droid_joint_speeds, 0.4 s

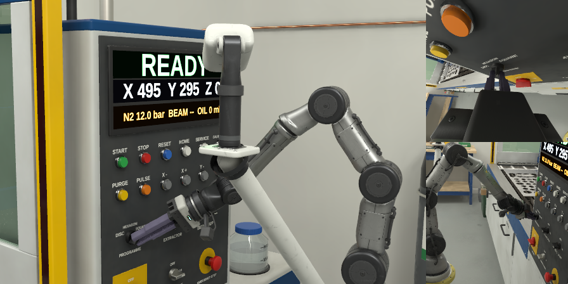R joints -15 -6 34 111 -51 -25 92, 459 203 1037, 69 52 -50, 1 -70 -72, 9. Camera -409 1078 1427, 60 -79 -13, -80 -60 2

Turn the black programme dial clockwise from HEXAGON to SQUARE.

[0.19, 0.00, 0.26, -0.03, 0.05, -0.63, 0.16, 1.00]
